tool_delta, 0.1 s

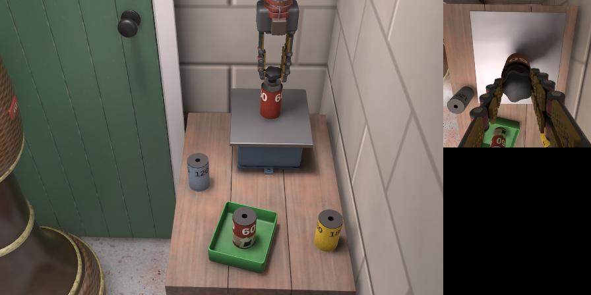R 118 713 1018, 0 100 0, 100 0 2, 38. Camera 976, -1 69 72, 100 1 0

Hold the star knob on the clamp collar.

R500500500499501560488
